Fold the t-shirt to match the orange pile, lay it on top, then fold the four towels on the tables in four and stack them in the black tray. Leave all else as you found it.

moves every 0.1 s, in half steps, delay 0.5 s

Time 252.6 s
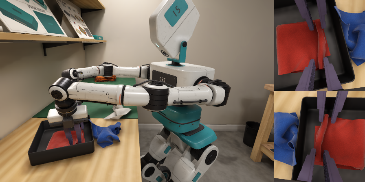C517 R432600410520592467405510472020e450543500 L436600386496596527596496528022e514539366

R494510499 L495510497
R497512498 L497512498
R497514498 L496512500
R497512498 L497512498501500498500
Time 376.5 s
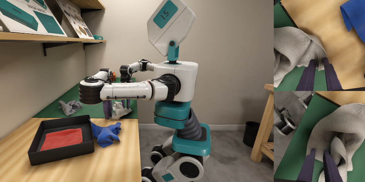C517 R483608489501600495406500465016e513542560 L459608456504600499460500409017e458542382

R496506500 L499510493498500499500
R496506500500500500495
L498510495
hold
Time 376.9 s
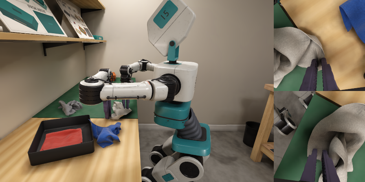C517 R483608489501600496406500465004e513542560 L459608456504600499460500409005e458542382

hold
hold
hold
hold
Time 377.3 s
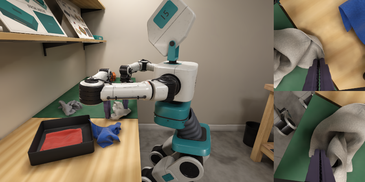C517 R482608489502600495406500465002e513543560 L458608456504600499460501408004e458542381

R496496500 L498500495
R496488500 L498490495
R498478499 L499480497
R502472501 L500472500
R500474500 L502472501
R500480500 L500478500
R500488500 L499488502
hold
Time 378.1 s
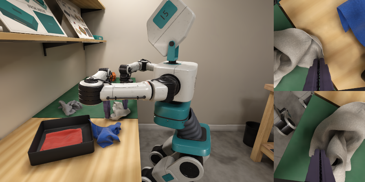C517 R482606488502600495406500465002e513542560 L458607455505600498460500408003e458542381

hold
hold
hold
R500494504 L501494498500494500500
